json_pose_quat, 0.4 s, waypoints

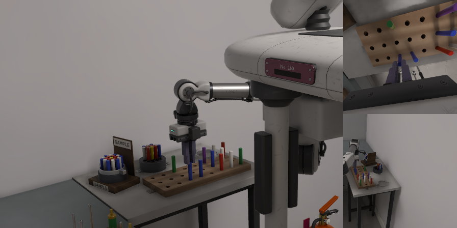R 617 122 90, 0 0 -100, 19 -98 -1, 10. Camera -629 677 576, 90 -36 -24, -39 -92 -6
{"arm": {"position": [0.617, 0.122, 0.090], "rotation": [0.003, -0.995, -0.095, 0.001], "gripper": 0.010}}

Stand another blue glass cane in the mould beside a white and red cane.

{"arm": {"position": [0.663, 0.139, 0.159], "gripper": 0.000}}
